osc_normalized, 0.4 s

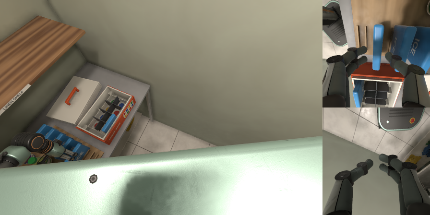R 183 -237 854, 15 0 -99, -1 100 0, 12, tips 0 -15 146, 12 14 147, -12 14 147. L 264 461 935, -3 -5 -100, 52 85 -6, 37, tips 0 27 145, 12 -27 146, -12 -27 146. Base. Camera 113 -5 1686, 44 -4 -90, -10 -100 0

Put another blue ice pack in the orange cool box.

[0.000, 0.000, 0.000, 0.000, 0.000, 0.000, 0.81, 0.000, 0.000, 0.000, 0.000, 0.000, 0.000, 0.000, 0.000, 0.000, 0.008, 0.006, -0.100, -0.002, 0.000, -0.014, 0.67, 0.000, -0.045, -0.013, 0.000, 0.024, -0.003, 0.000, 0.024, -0.003, 0.000, 0.000, 0.000]
